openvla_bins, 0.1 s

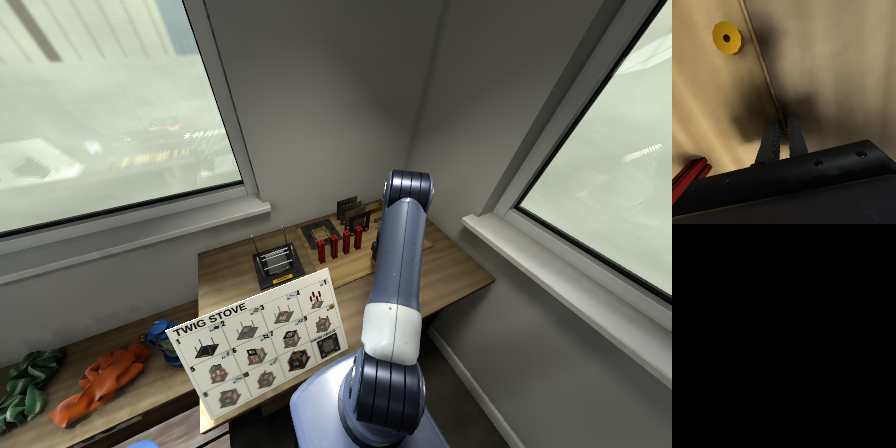R 191 186 962, 1 72 69, 44 62 -65, 14. Base. Camera 813, 0 -73 -69

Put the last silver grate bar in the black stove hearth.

128 128 128 128 128 128 0 128 128 128
